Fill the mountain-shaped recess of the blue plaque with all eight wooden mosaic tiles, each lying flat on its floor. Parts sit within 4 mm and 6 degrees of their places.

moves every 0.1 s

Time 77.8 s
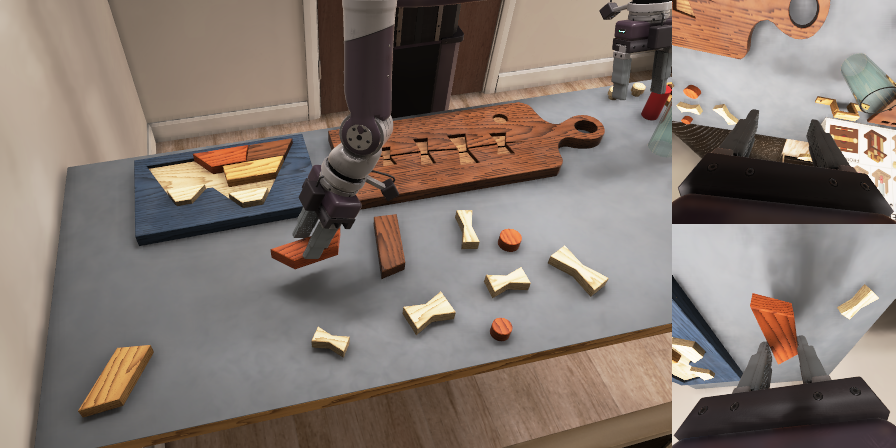C548 R483685404460590483538499407037e508572444 L636663471509591460597500523069e632541493

R472492543500504500500
R472494543500504501500
R472495544501504501500
R472497543501504500500
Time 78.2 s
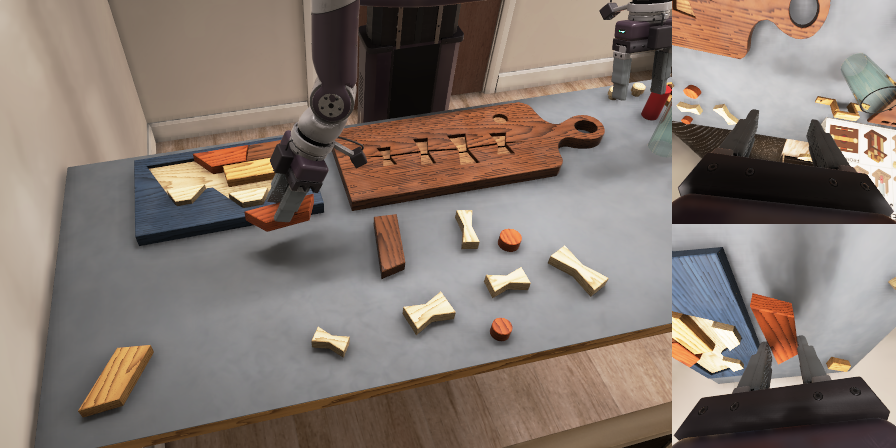C548 R470683422459590485533499406037e499566452 L636663471509591460597500523069e632541493

R472498543500505500500
R472500543500505501500
R473502542500504501500
R474505540500504500500
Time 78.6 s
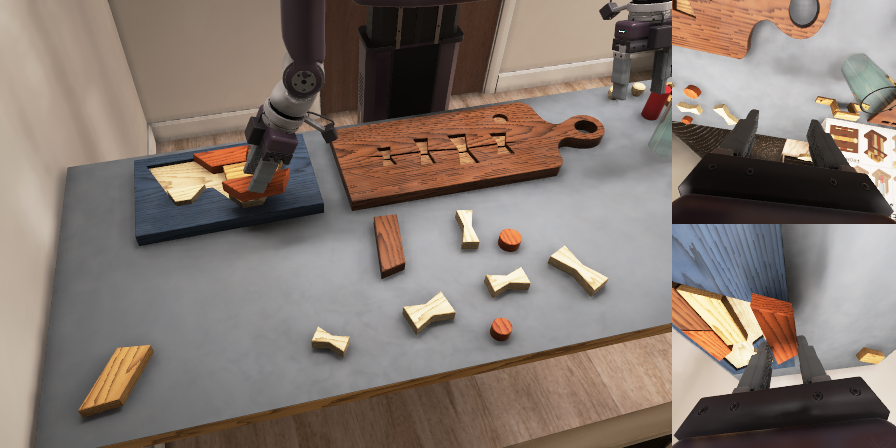C548 R458684440458590487527499404037e490564462 L636663471509591460597500523069e632541493

R476507537501504500500
R482511528
R489513519500502501500
R495508510
